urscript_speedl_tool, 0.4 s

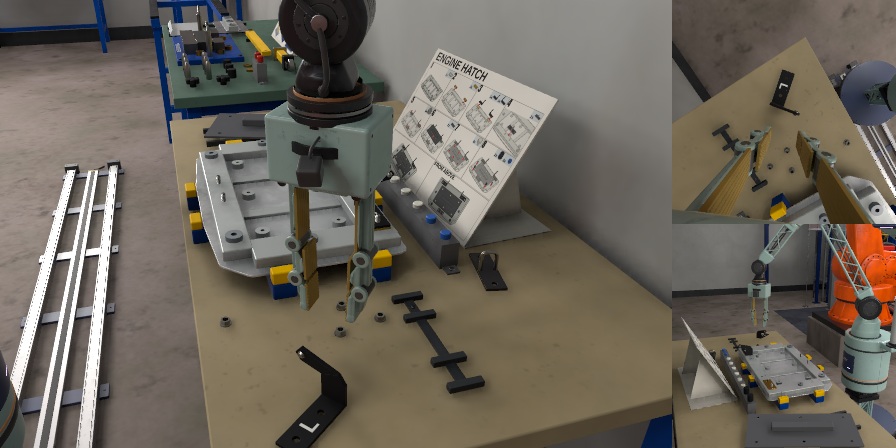R -6 432 604, 0 100 2, -92 -1 40, 50. Camera 558, 0 48 88, 100 0 0

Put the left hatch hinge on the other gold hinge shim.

speedl(in_tool([0.176, -0.043, 0.035, 0.01, 0.00, 0.36]), a=5)
rq_move(183)
